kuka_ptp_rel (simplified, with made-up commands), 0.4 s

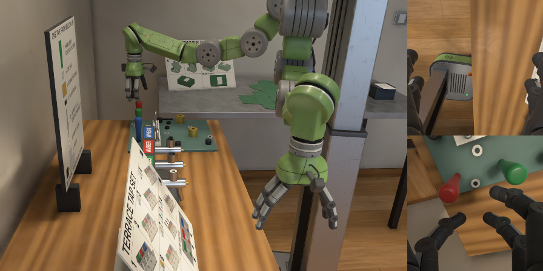R joints 8 31 29 45 132 132 37, 632 -276 142, 0 0 -100, 7 100 0, 108, tips 18 -99 132, 18 25 147, -18 17 148, -18 -20 148. L joints 85 -21 85 51 117 152 -141, 115 596 189, 0 0 -100, 99 13 0, 126, tips 18 74 147, 18 -74 147, -18 -74 147, -18 74 147. Torso joints 761. Base. Camera 278 1280 648, 4 -92 -39, -100 -6 4

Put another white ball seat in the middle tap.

R: PTP_REL {A1 -1.20, A2 2.55, A3 -6.02, A4 4.46, A5 -1.75, A6 2.11, A7 39.16}
R: GRIP(107.5)
R: SET_thumb({thumb_x 0.0, thumb_y 1.8, thumb_z 1.1})
